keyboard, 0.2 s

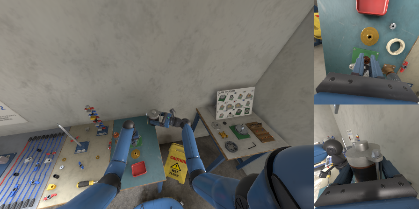R -25 631 507, -94 9 33, 33 0 95, 75. L -181 822 412, 0 100 0, -98 0 -22, 19. Base. Camera 938, 0 70 71, 100 0 0

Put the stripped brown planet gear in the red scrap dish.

R> x10 L> d11 f12 s43 q2 x19
